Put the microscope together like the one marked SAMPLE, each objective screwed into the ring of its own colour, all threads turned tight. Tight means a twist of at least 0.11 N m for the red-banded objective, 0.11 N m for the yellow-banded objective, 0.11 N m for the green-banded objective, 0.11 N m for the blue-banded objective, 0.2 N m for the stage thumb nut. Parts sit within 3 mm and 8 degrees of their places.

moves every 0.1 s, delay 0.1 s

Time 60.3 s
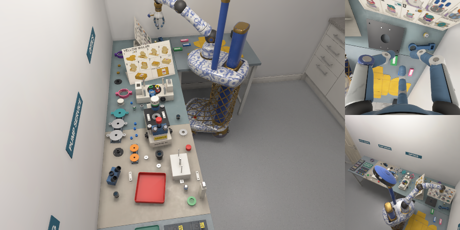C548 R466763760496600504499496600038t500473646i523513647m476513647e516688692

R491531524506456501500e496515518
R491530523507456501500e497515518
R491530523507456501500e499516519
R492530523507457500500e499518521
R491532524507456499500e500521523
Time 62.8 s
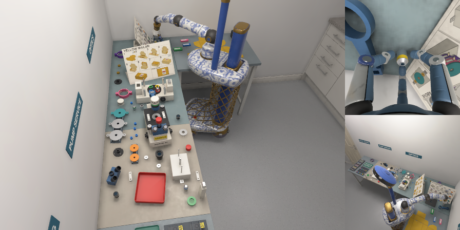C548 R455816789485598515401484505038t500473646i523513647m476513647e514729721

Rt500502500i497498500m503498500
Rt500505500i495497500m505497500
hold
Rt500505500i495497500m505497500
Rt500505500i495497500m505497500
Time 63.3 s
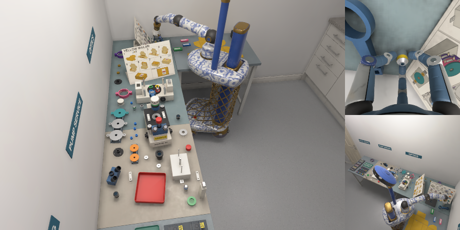C548 R455816789485598515401484505028t500478646i519511647m481511647e514729721

Rt500505500i495497500m505497500
Rt500502500i495497499m501499499
Rt500504498i494496497m507496496
Rt500512494i484491491m517490490
Rt500519490i477487484m525486484
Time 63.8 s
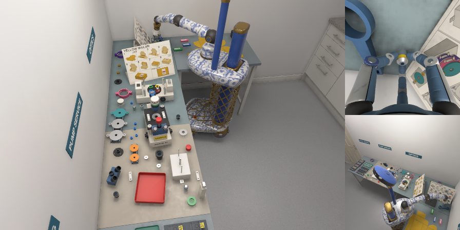C548 R455816789485598515401484505020t500481646i515508647m484509646e514729721

Rt500515493i481490488m520489489
Rm519490490
Ri482490489
hold
hold
R501489499
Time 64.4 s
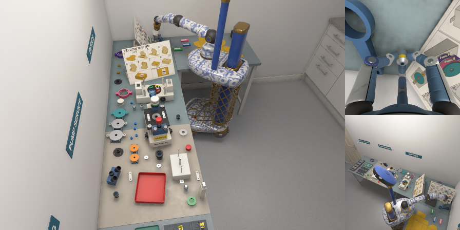C548 R455816789485598515401484505019t500482646i515508646m484508646e514729721

R502476497500499500500
R506463491500494499500t500515492i481489488m520489488
R510453485500487497500t500516492i479488487m521488487
R513445479501476494500t500518490i477487485m523487485
R515442477501467492500t500520489i475486482m526486483e509451481
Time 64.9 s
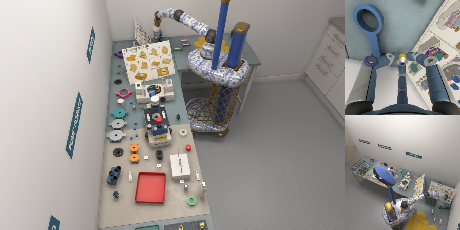C548 R458798785486598514401487491019t500482646i515508646m485508646e516708715

R516441476500460491500e512457483
R516442476500457491500
R515441475499454491500
R515443474498454492500
R516443475497457493500
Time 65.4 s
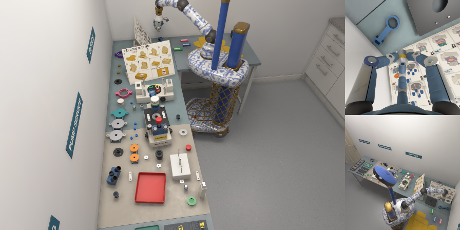C548 R466767771493600507435500424019t500482646i515508646m485508646e525686707

R517443475497460494500
R517445475497468495500
R515452476498477497500
R512468480498488498500
R509482485499496499500
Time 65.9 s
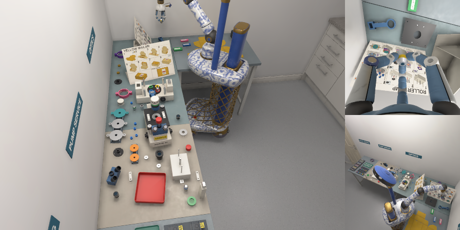C548 R475740758499600501487501401019t500482646i515508646m485508646e535673700

R505492493
R502497498
hold
hold
hold
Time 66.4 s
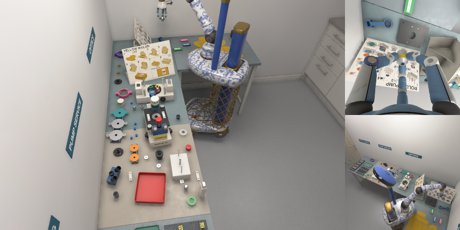C548 R477737755499600500489500401019t500482646i515508646m485508646e536671699

B500502506
B499505517
B498509530
B498512542
R500499499 B497515552
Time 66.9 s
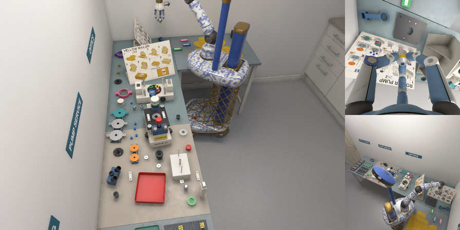C548 R470737745499600500495500400019t500482646i515508646m485508646e534671694

B497518560
B496520567
B496521572
B495522575
B495522577
